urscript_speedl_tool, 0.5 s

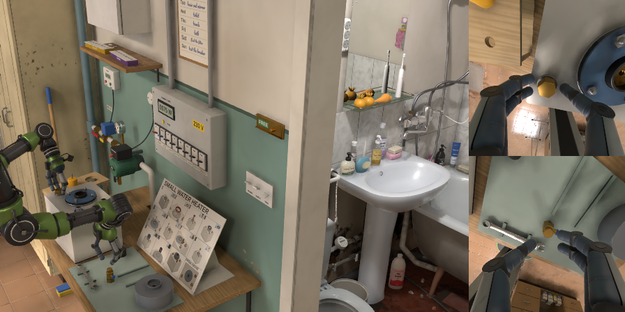R -451 1099 1585, 0 100 -1, 93 0 -36, 32, tips 0 -25 146, 12 24 146, -12 24 147. L -713 985 1906, 0 100 0, 74 0 -67, 40, tips 0 29 145, 12 -27 147, -12 -29 147. Base. Camera 1207, 0 40 92, 100 -1 0

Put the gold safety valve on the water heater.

speedl(in_tool([-0.001, 0.000, -0.001, 0.00, 0.00, 0.00]), a=5) # right
rq_move(190) # right
set_thumb([0.000, 0.000, 0.000]) # right
set_index([0.000, 0.000, 0.000]) # right
set_middle([0.000, 0.000, 0.000]) # right
speedl(in_tool([-0.002, -0.001, 0.000, 0.00, 0.00, 0.00]), a=5) # left
rq_move(178) # left
set_thumb([0.000, -0.002, 0.000]) # left
set_index([0.000, 0.000, 0.000]) # left
set_middle([0.000, 0.009, 0.000]) # left
set_base([0.000, 0.000, 0.000])
